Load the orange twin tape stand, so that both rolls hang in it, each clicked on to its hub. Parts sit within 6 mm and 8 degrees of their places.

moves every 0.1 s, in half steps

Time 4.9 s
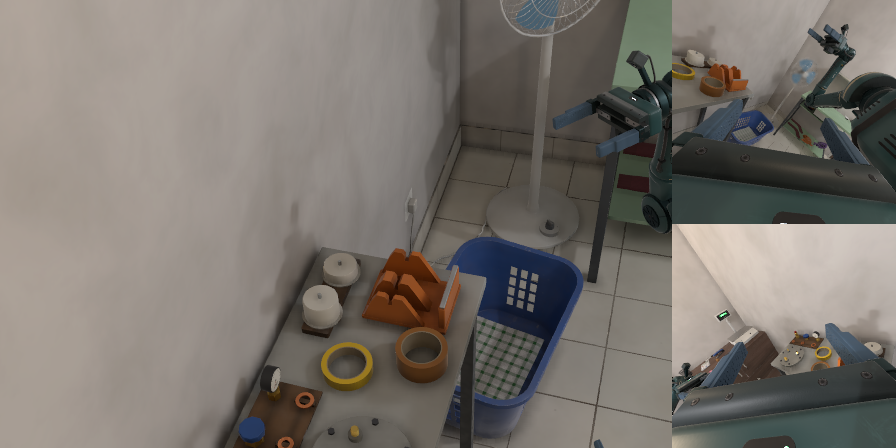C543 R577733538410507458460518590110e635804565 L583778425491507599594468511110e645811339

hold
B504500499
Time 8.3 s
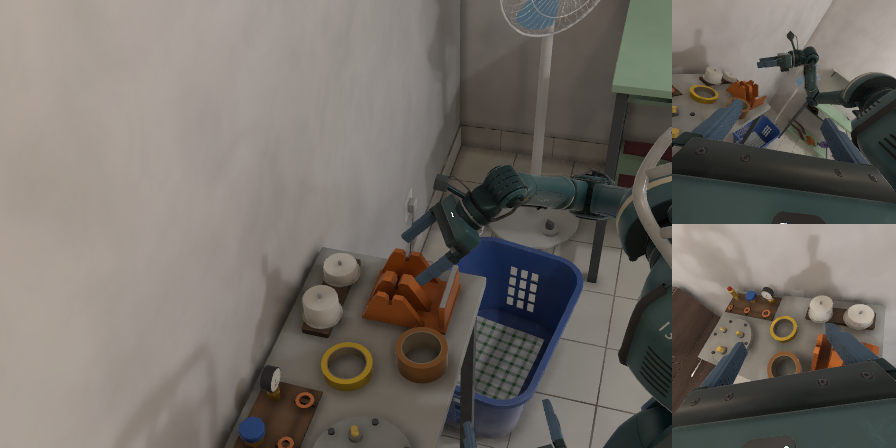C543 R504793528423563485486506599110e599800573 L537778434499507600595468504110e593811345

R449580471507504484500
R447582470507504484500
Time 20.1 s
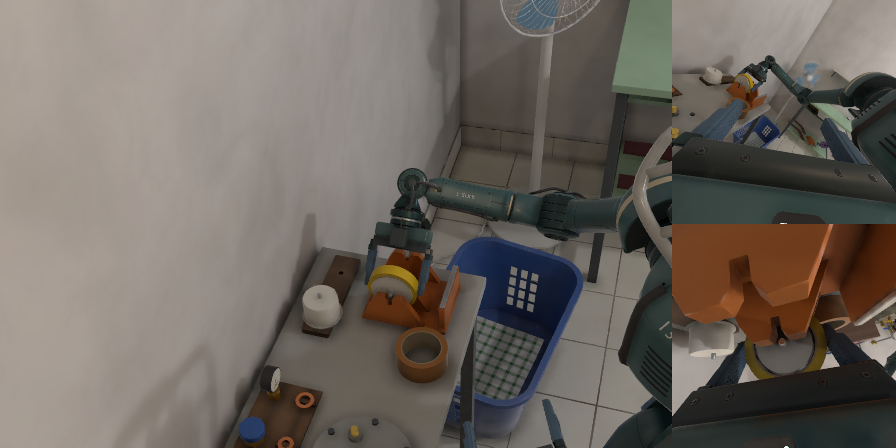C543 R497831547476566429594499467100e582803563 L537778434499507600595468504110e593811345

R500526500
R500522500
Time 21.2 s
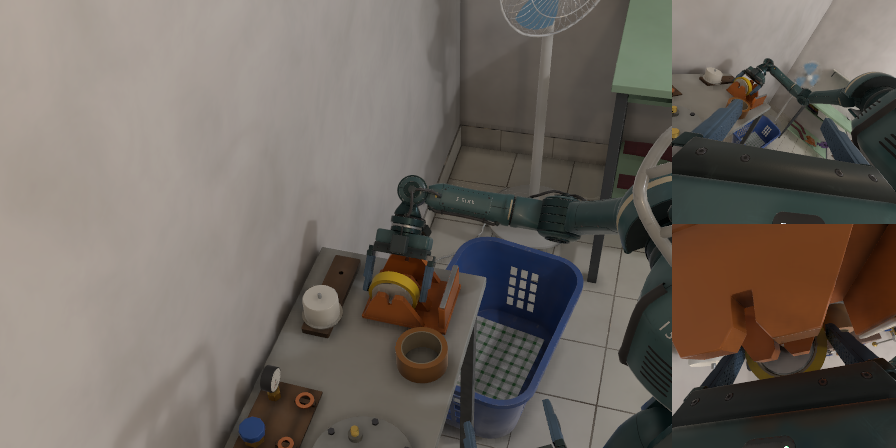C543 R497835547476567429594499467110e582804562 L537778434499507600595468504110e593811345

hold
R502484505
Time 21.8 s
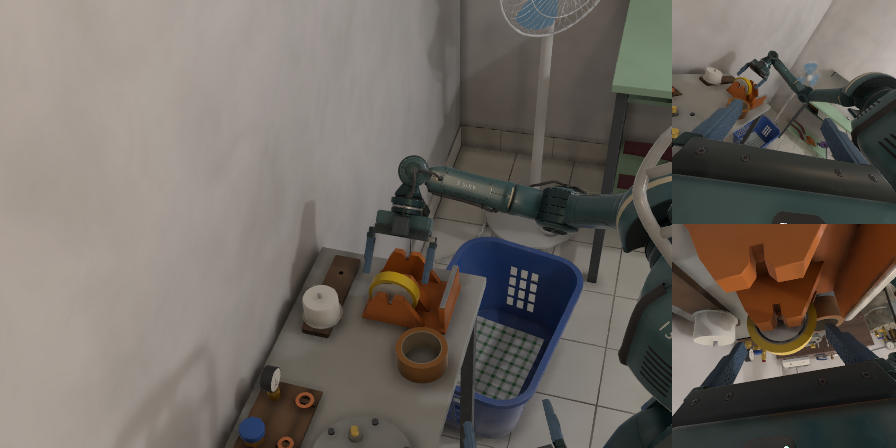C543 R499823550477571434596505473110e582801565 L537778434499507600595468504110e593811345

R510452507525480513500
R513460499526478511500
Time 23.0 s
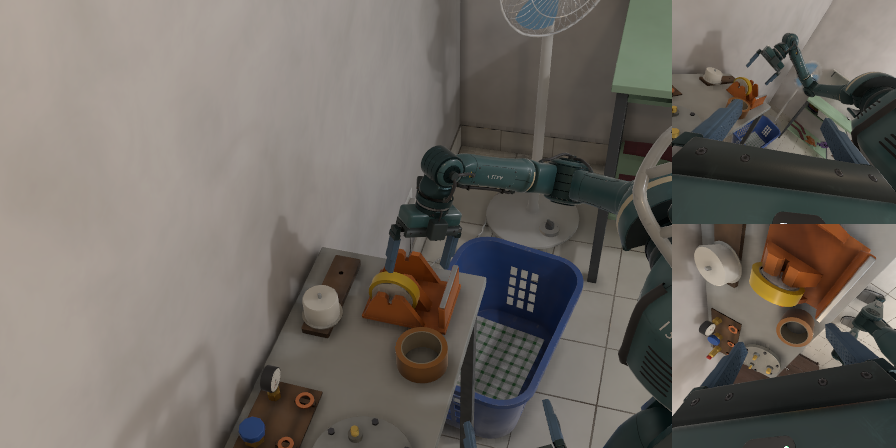C543 R509807539475593474589533531110e586791575 L537778434499507600595468504110e593811345

R517500462525478513500
R517504462525478513500
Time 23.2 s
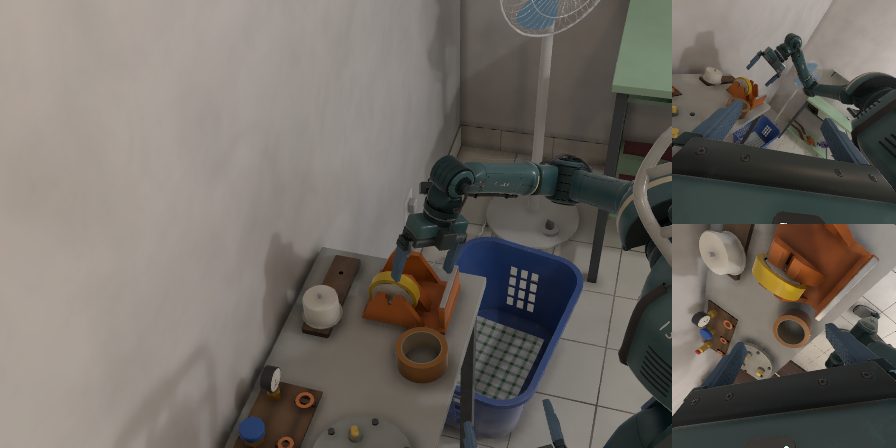C543 R511807534472594483583533545110e586791575 L537778434499507600595468504110e593811345

R514506463525478513500
R514510463527478514500
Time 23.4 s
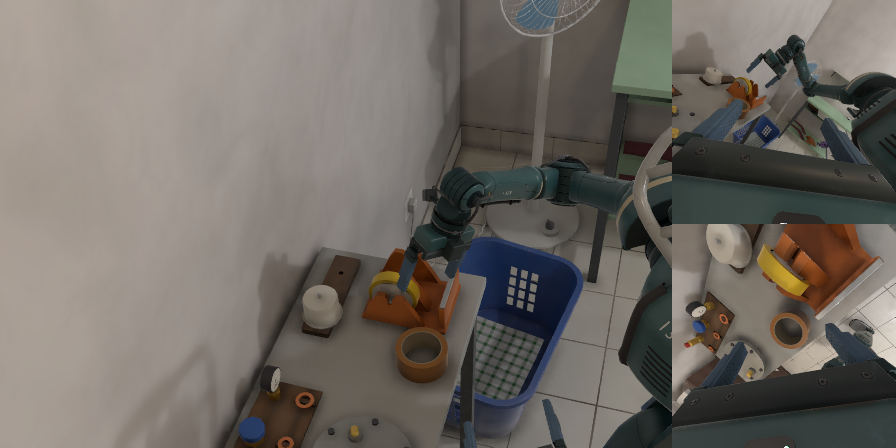C543 R512808531469594488579533552110e586791574 L537778434499507600595468504110e593811345

R514514463527478514500
R512520464525480513500
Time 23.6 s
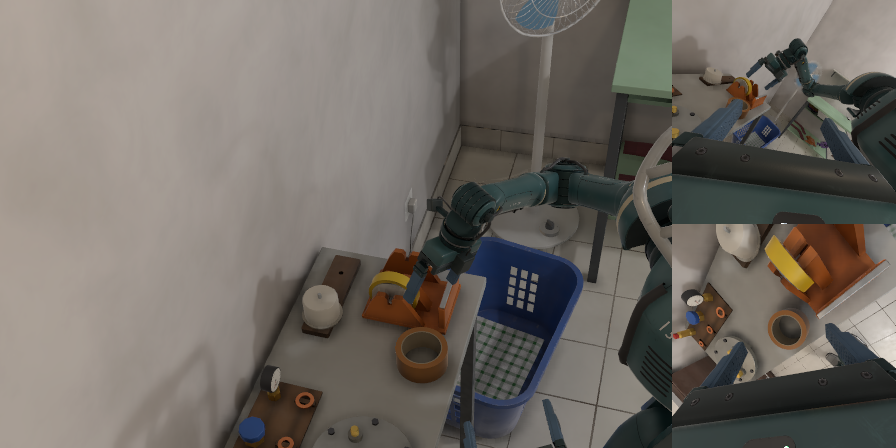C543 R514809527465593495572530562110e585791574 L537778434499507600595468504110e593811345

R508524466525480513500
R507526468525478513500
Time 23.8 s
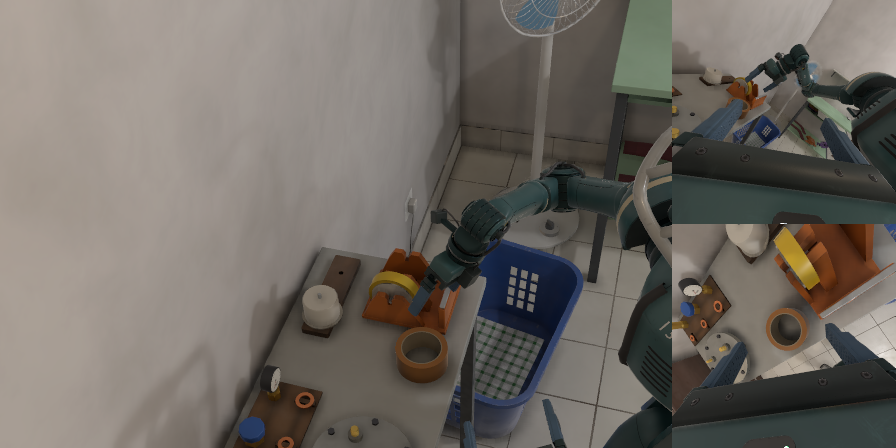C543 R515813522459591503564526572110e584793572 L537778434499507600595468504110e593811345

R507530470525478513500
R505536474527478514500
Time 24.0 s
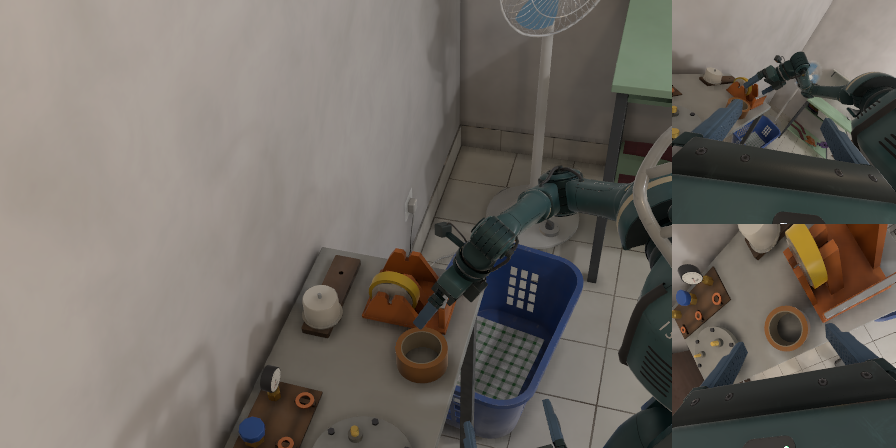C543 R515815520455589507558523578110e583794571 L537778434499507600595468504110e593811345

R502538477527478514500
R498542479525478513500
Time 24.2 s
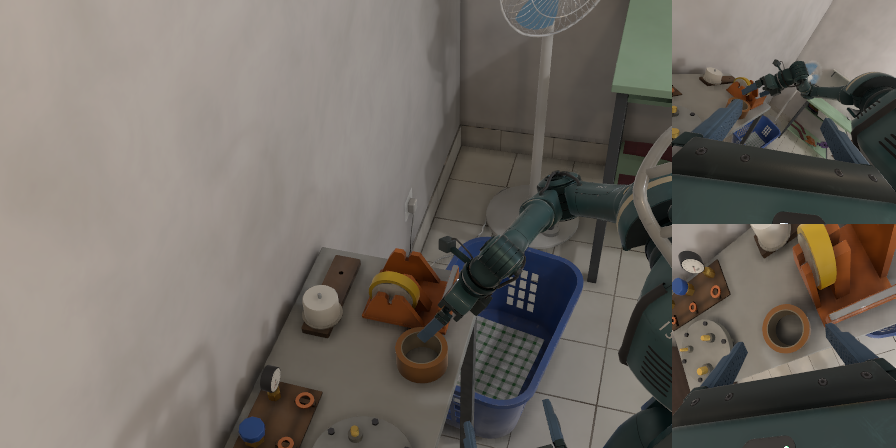C543 R515821517449585514548515586110e583796570 L537778434499507600595468504110e593811345

R496546485524480515500
R493548490524480515500
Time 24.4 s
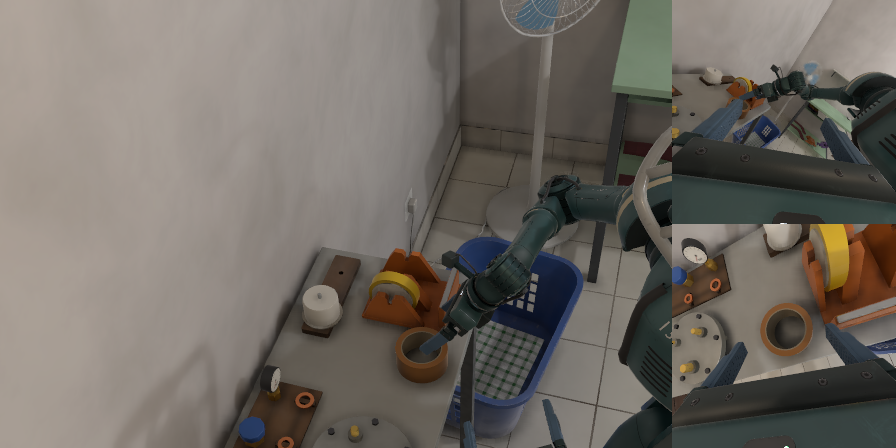C543 R515826516443580517541509591110e584798569 L537778434499507600595468504110e593811345

R492546492523480512500e492484508
R493536490516484507500e468448519
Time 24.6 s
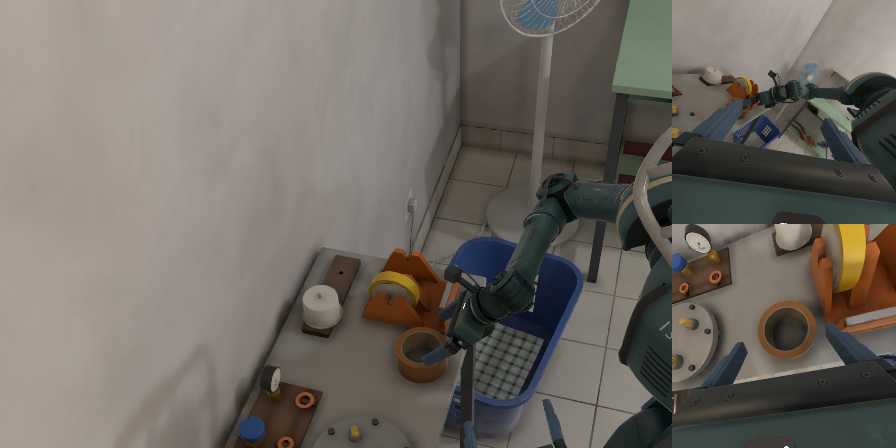C543 R514831515438576520533502594110e584797570 L537778434499507600595468504110e593811345

R496526500511492505500e461434520
R500516504e477456514
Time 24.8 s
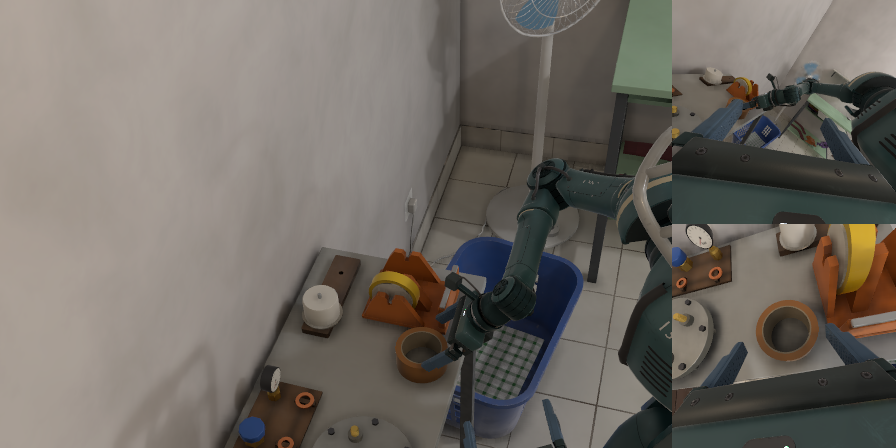C543 R513833515436574521532500595110e579790572 L537778434499507600595468504110e593810345

hold
R502500501
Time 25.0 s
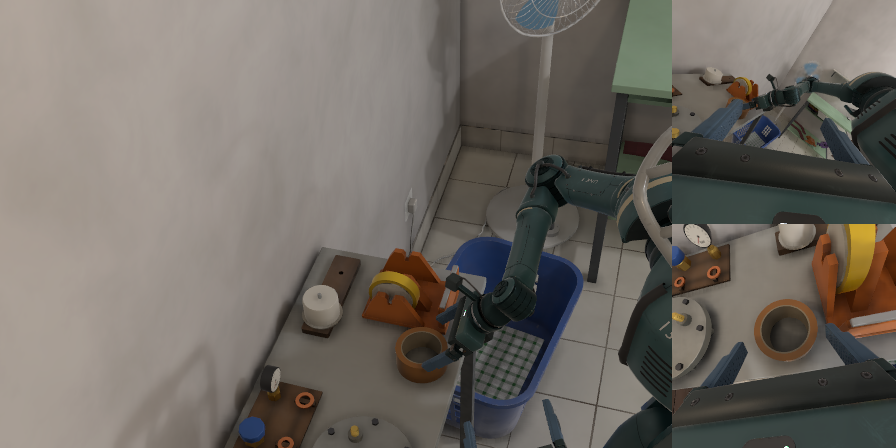C543 R513834515436574521532500595110e578788572 L537778434499507600595468504110e593811345

hold
hold
hold
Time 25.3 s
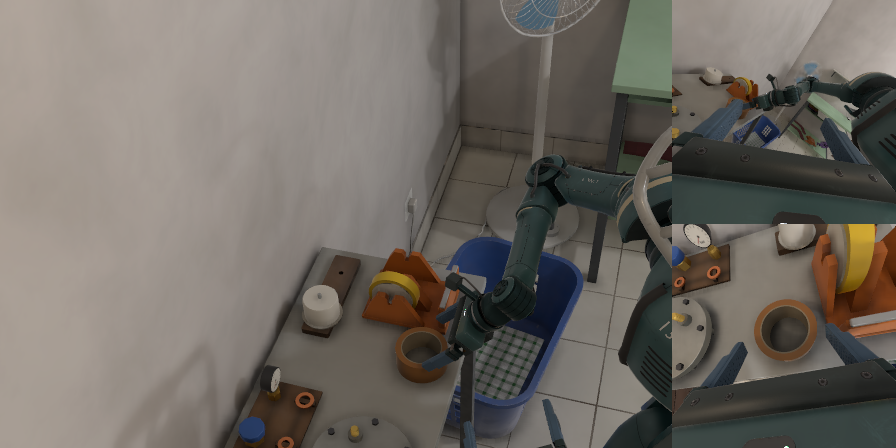C543 R513834515436574521532500595110e578788572 L537778434499507600595468504110e593811345

R495512502e495492502
R487524505500498500500e488484501
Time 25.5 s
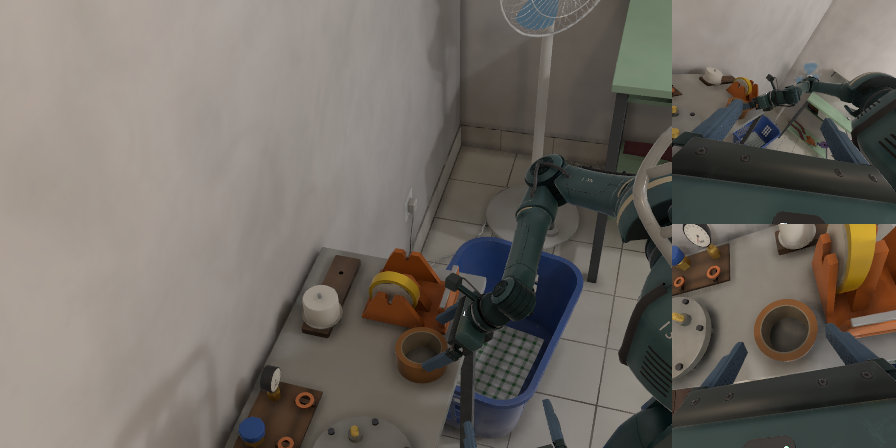C543 R513835515436574521532500595110e578787572 L537778434499507600595468504110e593811345

R482534507e483480499
R479540508e477478497
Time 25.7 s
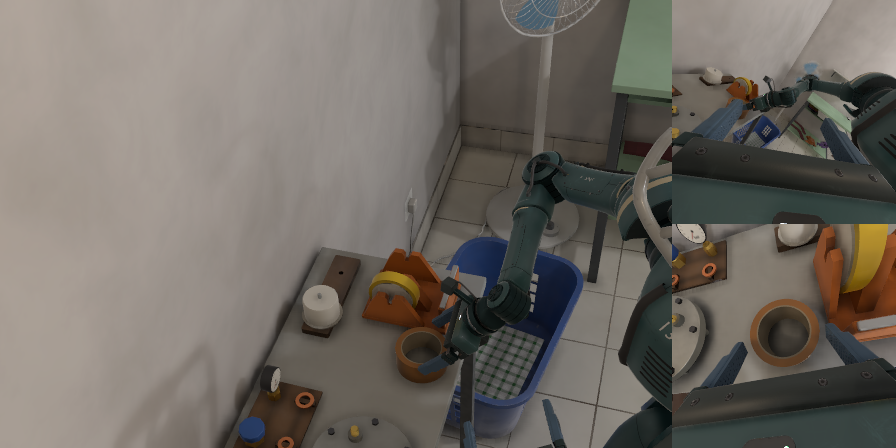C543 R511838516436574521531500595110e576785572 L537778434499507600595468504110e593811345

R479536508e478480495
R482530507e483486495
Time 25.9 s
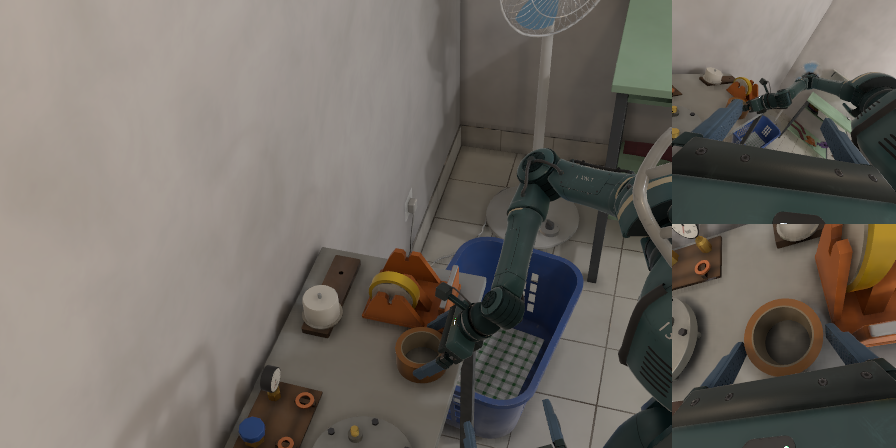C543 R508842517436574521531500595110e574783572 L537778434499507600595468504110e593811345

R485524504e485490494
R488518503e487492494
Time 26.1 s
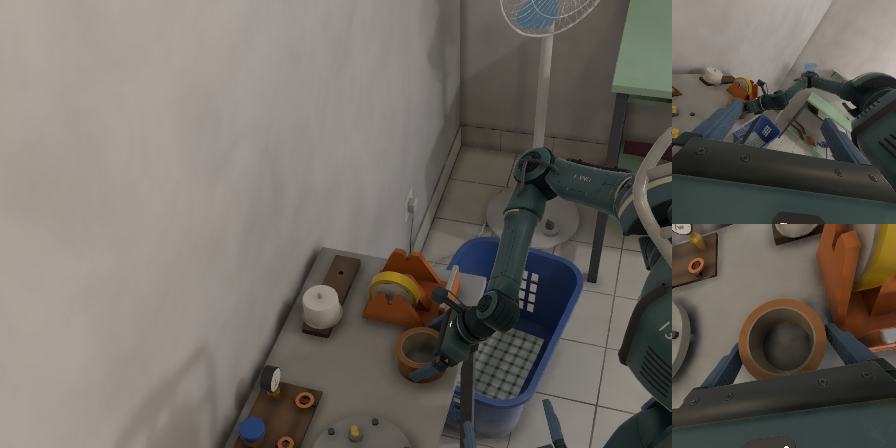C543 R506845518436574521531500595110e572782571 L537778434499507600595468504110e593811345

R492510503501500498500
R497504501
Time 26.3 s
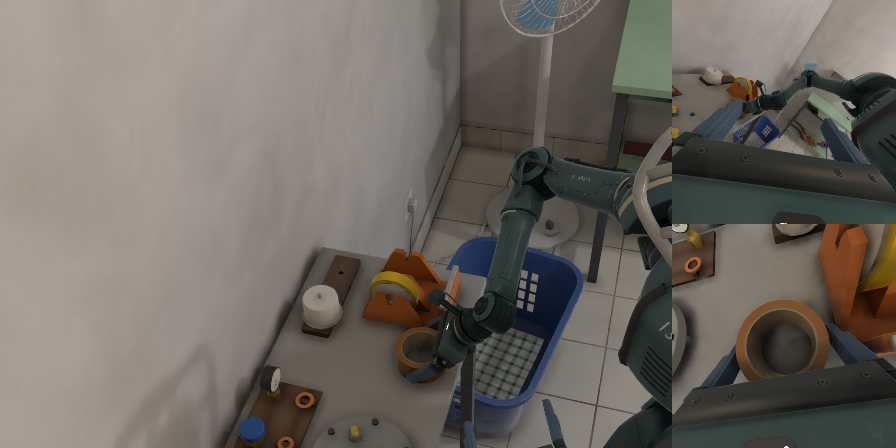C543 R505846518436574521531500595110e571781571 L537778434499507600595468504110e593811345

hold
hold
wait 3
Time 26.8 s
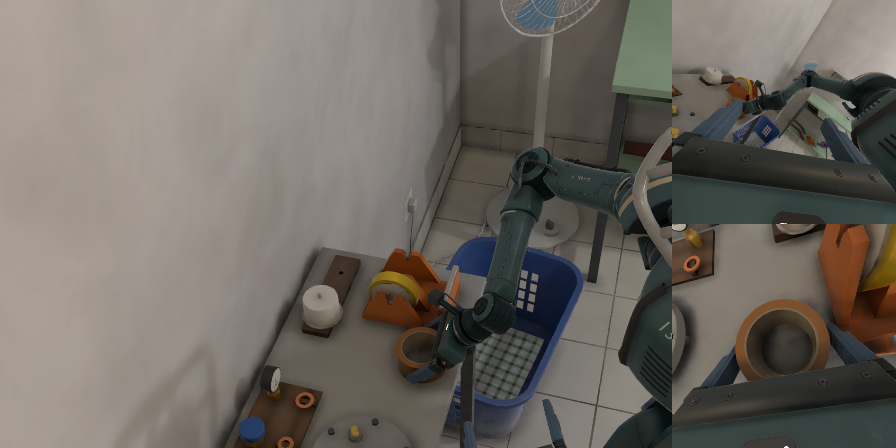C543 R505846518436574521531500595110e571781571 L537778434499507600595468504110e593811345

R503500499
hold
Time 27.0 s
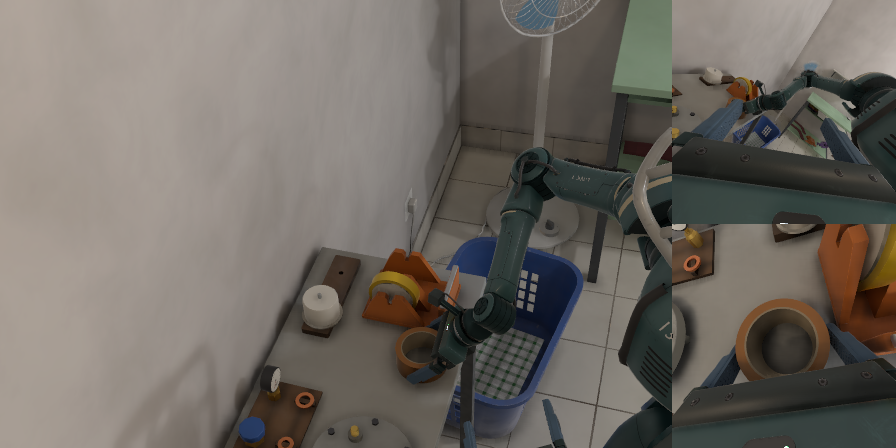C543 R505846518436574521531500595110e571781571 L537778434499507600595468504110e593811345

R500500500
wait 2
R500500500498500499476
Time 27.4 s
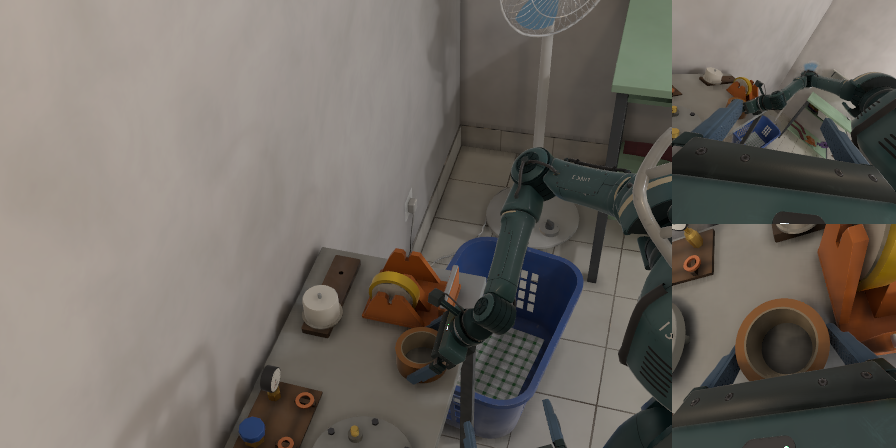C543 R505846518436574521531500595110e571781571 L537778434499507600595468504110e593811345

hold
R500500500500500500500
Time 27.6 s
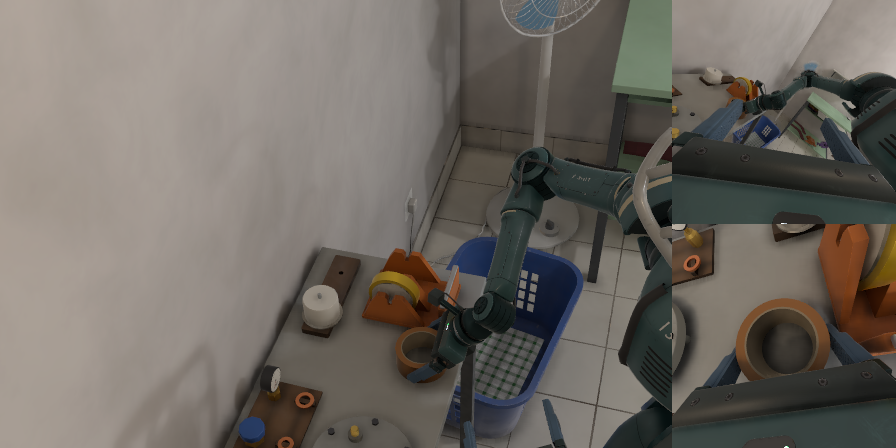C543 R505846518437575521531500595103e571781571 L537778434499507600595468504110e593811345

hold
hold
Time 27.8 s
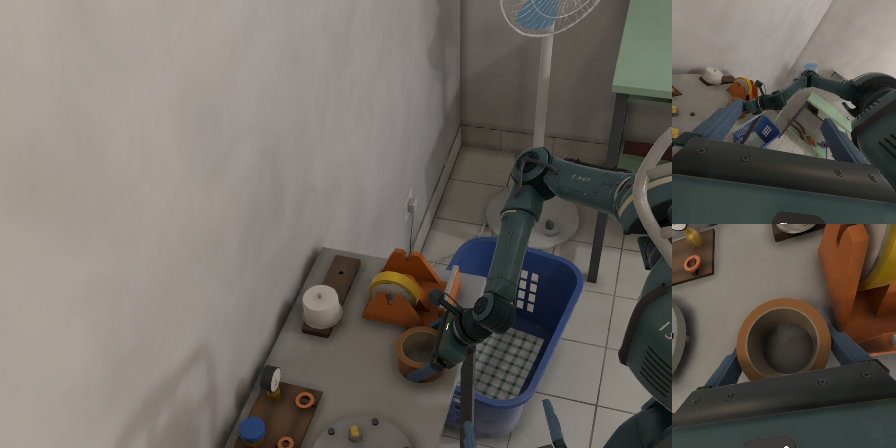C543 R505846518437574521531500595102e571781571 L537778434499507600595468504110e593811345

hold
R500492500
R497478501
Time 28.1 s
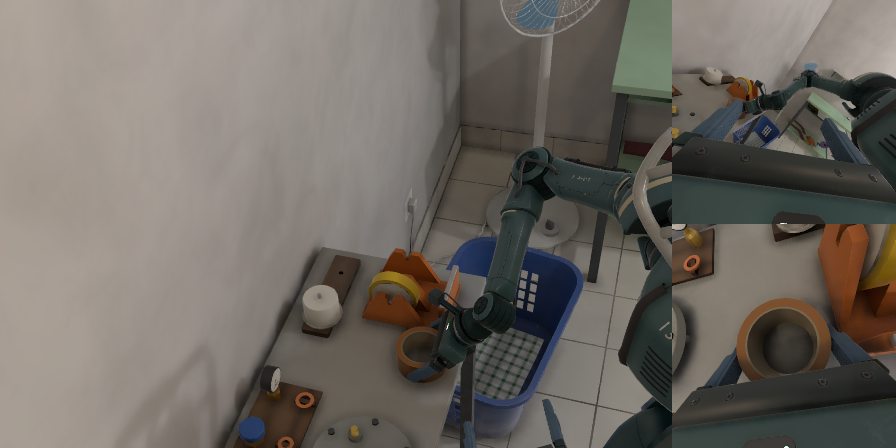C543 R506846518437575521531500595102e571781571 L537778434499507600595468504110e593811345

R494452504
R488428508e499464513
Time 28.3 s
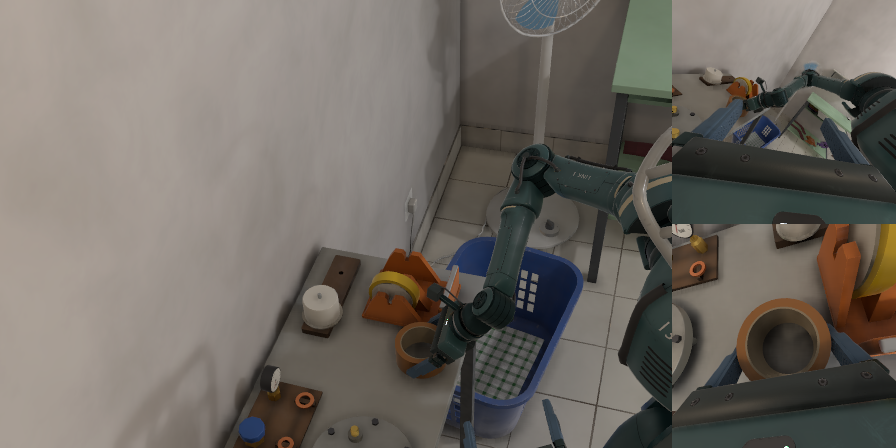C543 R505841519437575521531500595102e571779572 L537778434499507600595468504110e593811345

R479414513e500456515
R472410518502500501500e503458514
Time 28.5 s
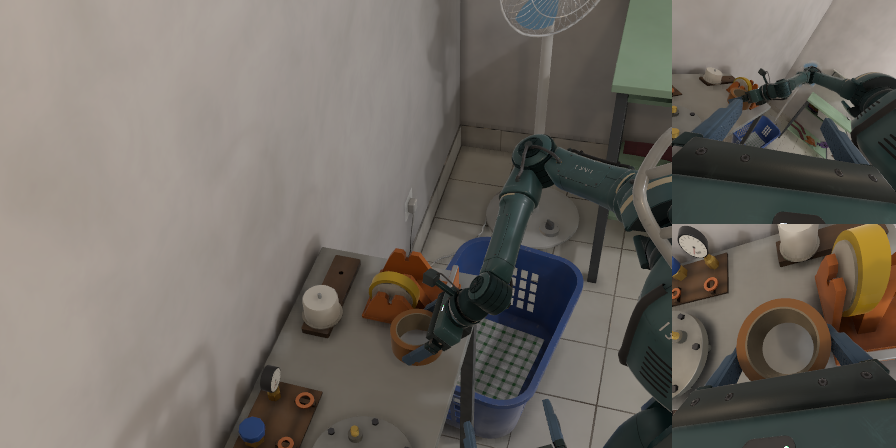C543 R504834519437575521531500595102e571774574 L537778434499507600595468504110e593811345

R461412524e501458512
R449418532e500460509
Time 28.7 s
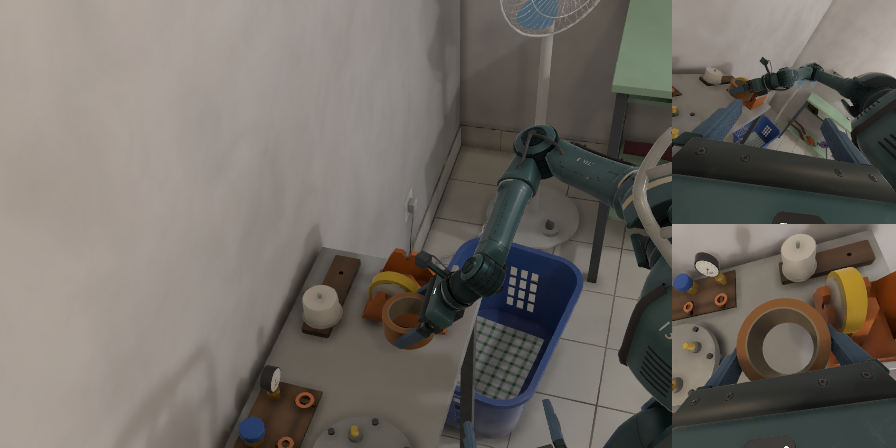C543 R499822522437574521531500595102e572769575 L537778434499507600595468504110e593811345

R440426537e499466506
R433436543e498474504
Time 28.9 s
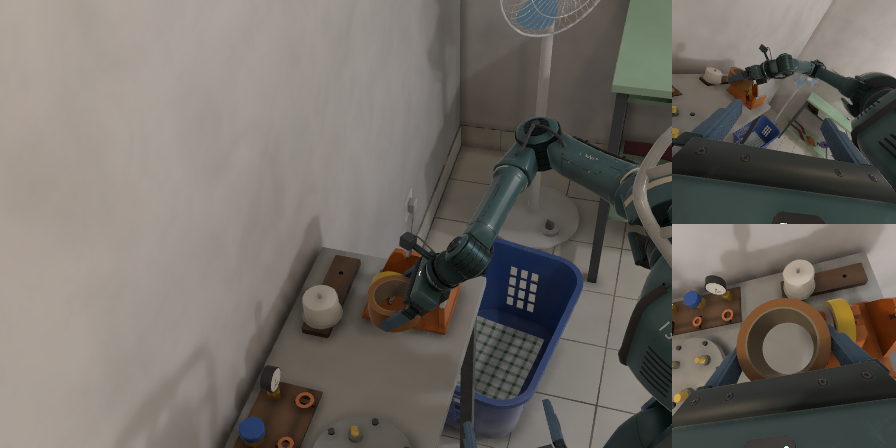C543 R493813526437575521531500595102e571765576 L537778434499507600595468504110e593811345

R425448546501500503500e489476495
R421462551
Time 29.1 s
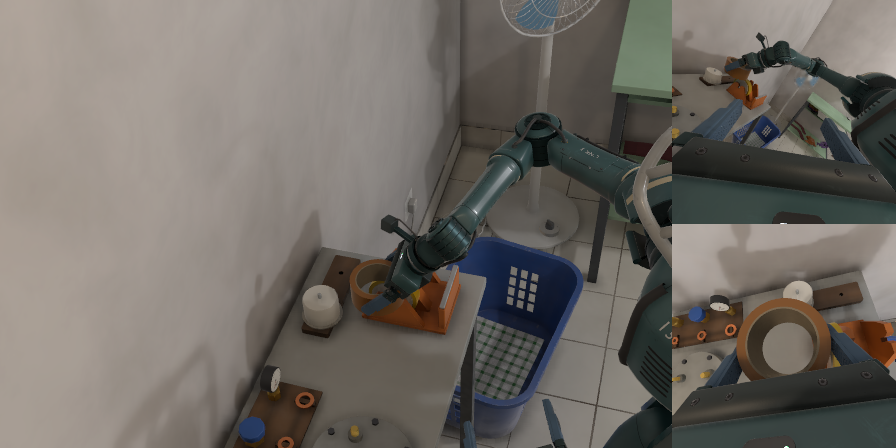C543 R485807532437575520531500595102e571763575 L537778434499507600595468504110e593811345

R418480553
R416498553
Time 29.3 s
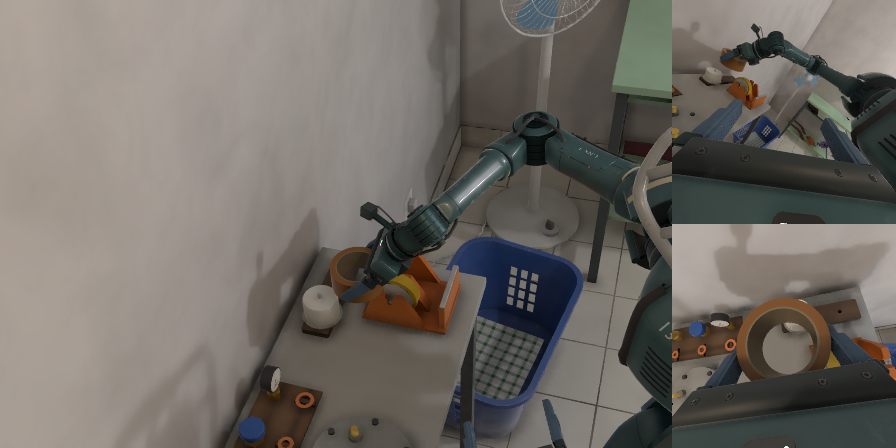C543 R476805538437575520531500595102e569762574 L537778434499507600595468504110e593811345

R419520550
R428544545
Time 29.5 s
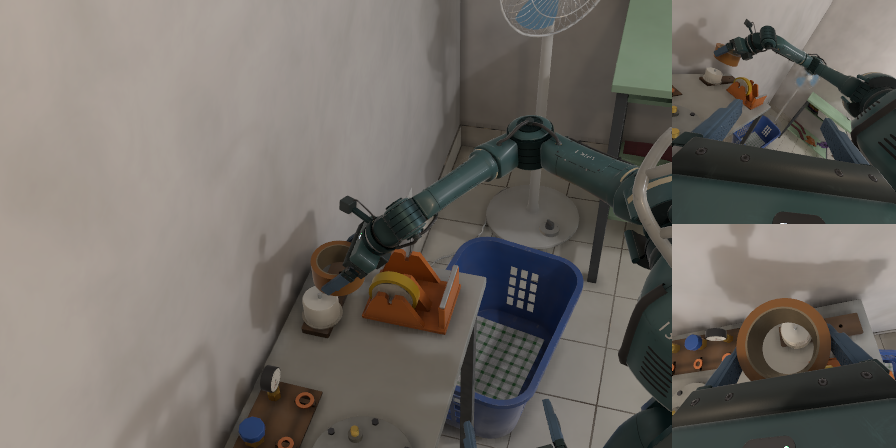C543 R466806543437575520531501595102e565763572 L537778434499507600595468504110e593811345

R444566534
R462580523
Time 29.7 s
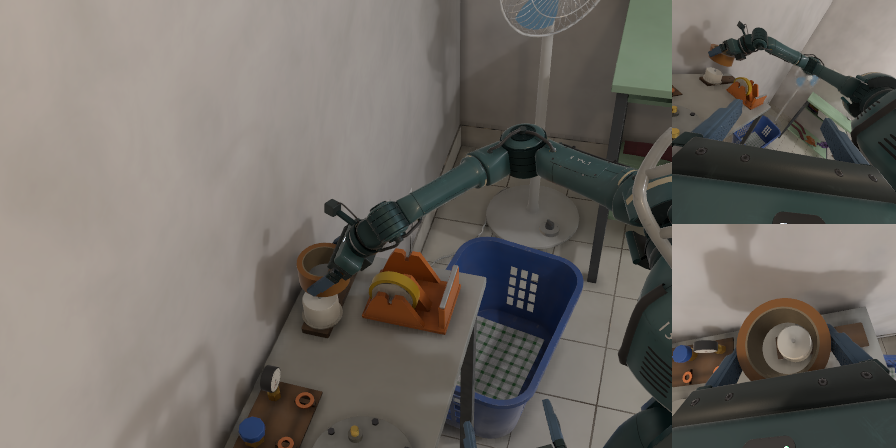C543 R460813548436574520531501595102e563766569 L537778434499507600595468504110e593811345

R479574513
R493556506
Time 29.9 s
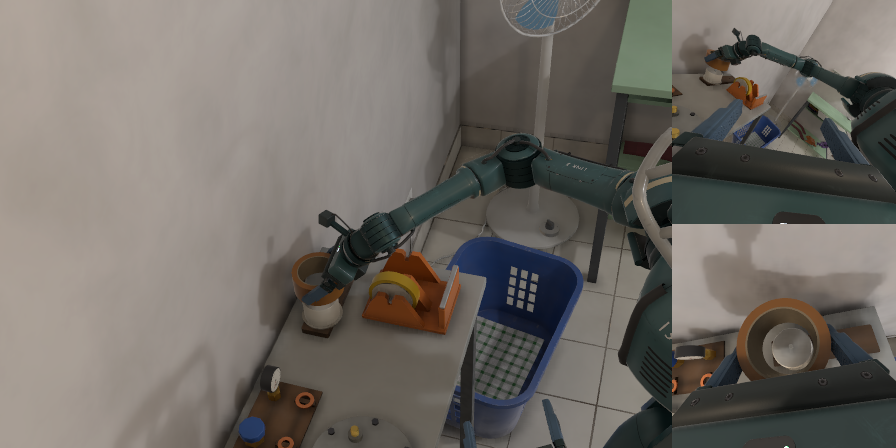C543 R457821549436574520531501595102e561769566 L537778434499507600595468504110e593811345

R500534500
R500514500
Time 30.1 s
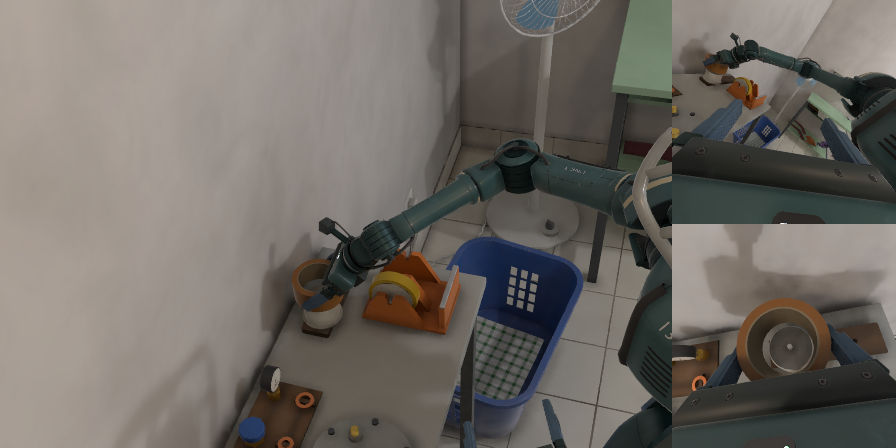C543 R457825550436574520531501595102e561771566 L537778434499507600595468504110e593811345

hold
hold
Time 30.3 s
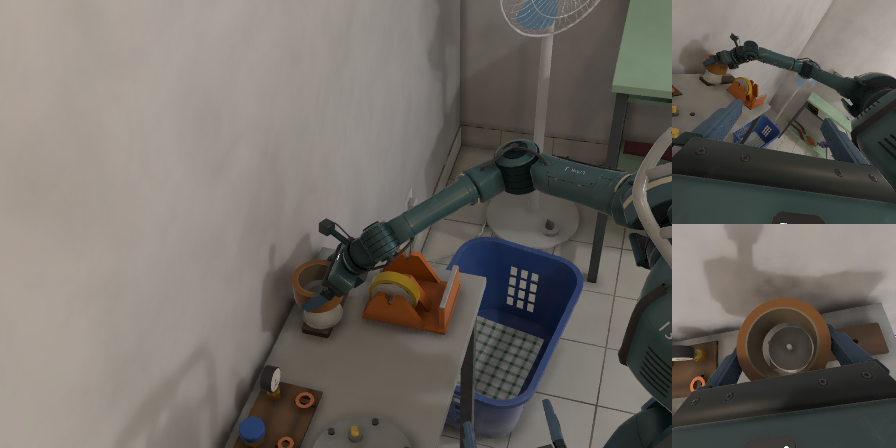C543 R457826550436574521531500595102e561771566 L537778434499507600595468504110e593811345

R499514502
R498526504e494506493
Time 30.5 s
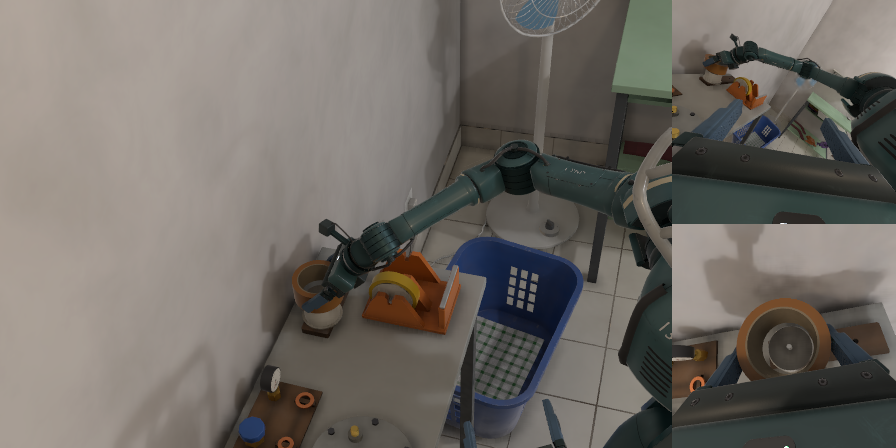C543 R457827550436574521531500595102e560772565 L537778434499507600595468504110e593811345

R498530504e494504493
R499528502
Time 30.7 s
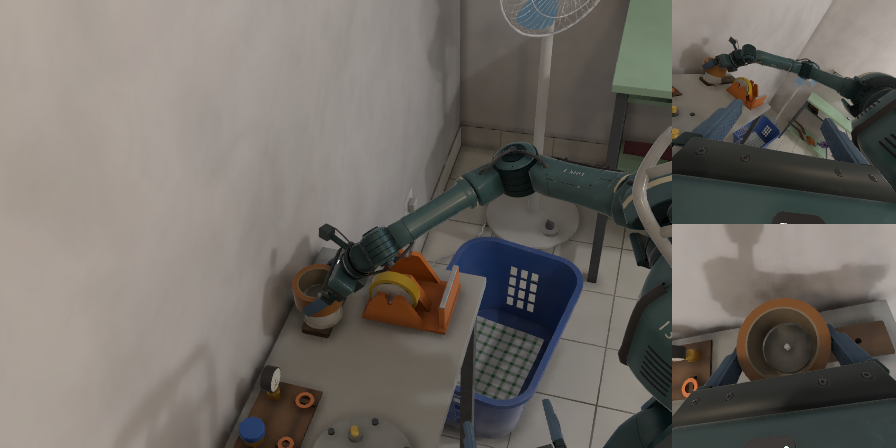C543 R456830550436574521531500595102e560772565 L537778434499507600595468504110e593810345

R502536501
R500542500
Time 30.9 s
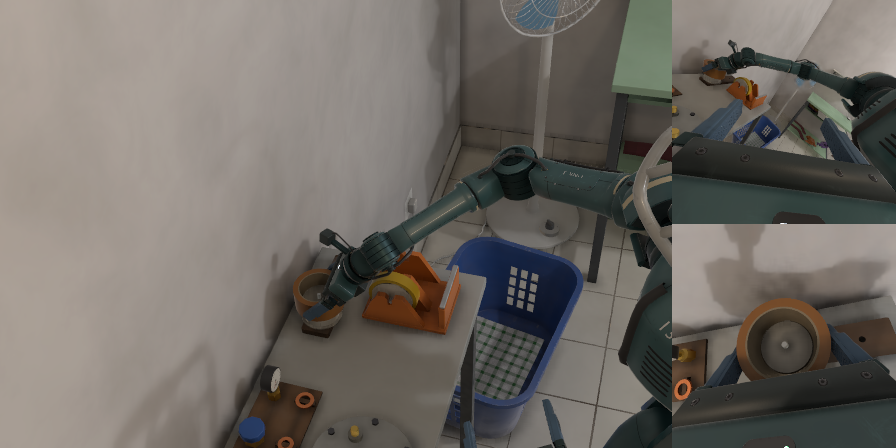C543 R456833551436574521531500595102e560774564 L537778434499507600595468504110e593811345

R501544498
R501542498
